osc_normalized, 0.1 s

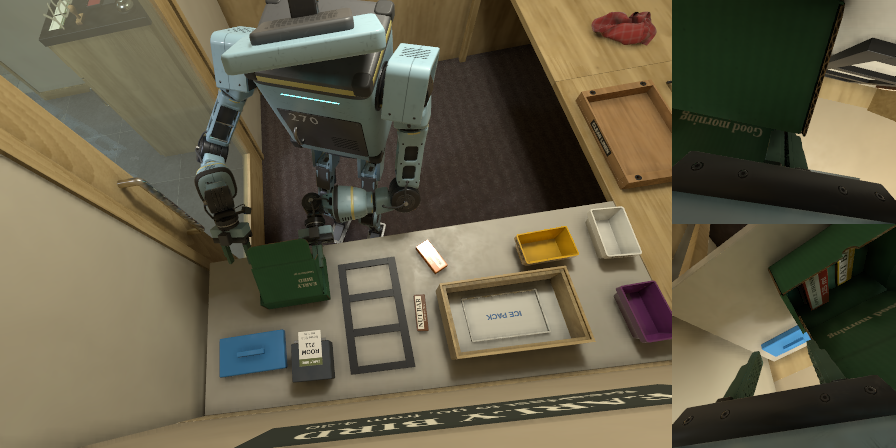R 524 -151 172, 59 27 -76, -21 96 17, 62. L 455 80 111, 91 41 -6, -41 91 1, 2. Base. Camera 696 366 1182, -33 -24 -91, -31 94 -13

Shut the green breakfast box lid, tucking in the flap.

[0.034, -0.008, 0.055, 0.098, 0.115, -0.135, -0.13, 0.000, 0.000, 0.000, 0.000, 0.000, 0.000, 0.99, 0.000, 0.000, 0.000]
